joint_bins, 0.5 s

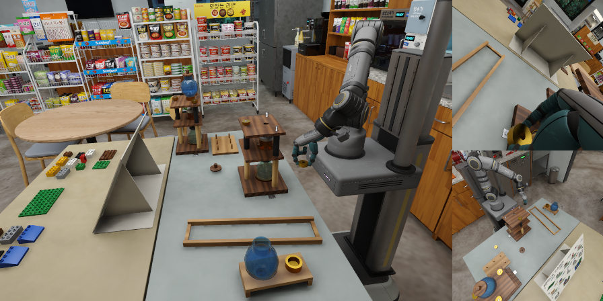R joints -48 -11 8 137 -44 55 105, 304 185 185, 0 0 -100, 92 -39 0, 14, tips 13 20 104, 12 56 105, 6 38 53. Torso joints 504. Base. Camera 602 885 615, -7 -89 -46, -99 11 -5

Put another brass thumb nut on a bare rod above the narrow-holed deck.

128 73 75 115 144 132 6 0 128 128 128 128 128 128 128 128 128 128 128 128 128
